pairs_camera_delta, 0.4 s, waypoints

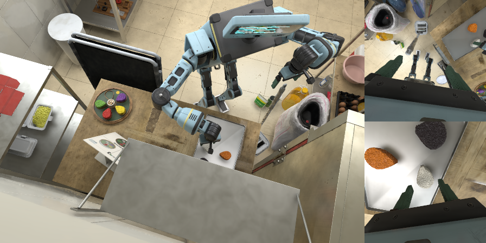R 146 122 1430, -3 35 94, -98 16 -9, 64. L 493 -191 1193, -1 35 94, -93 34 -14, 110. Base. Camera 2247, 1 -35 -94

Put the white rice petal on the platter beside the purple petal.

R: position x=-1 y=+15 z=+38 rotation rx=+0.1 ry=-0.2 rz=-1.4 | L: position x=+0 y=+0 z=+0 | base forward=+0 left=+0 turn_left=+0.0
